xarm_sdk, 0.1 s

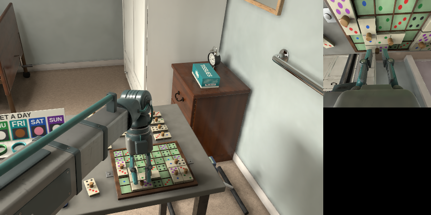R 229 -538 847, -30 16 -94, -48 -88 0, 26. Base. Camera -230 -140 1485, 59 -60 -54, -69 -72 4
arm.set_servo_cartesian([229.2, -538.3, 846.6, 179.8, 19.8, -28.8])
arm.set_gripper_position(228)
base.move(0.0, 0.0, 0.0)

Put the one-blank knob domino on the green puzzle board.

arm.set_servo_cartesian([245.5, -541.7, 867.9, 179.9, 17.7, -28.8])
base.move(0.1, 0.1, 0.0)
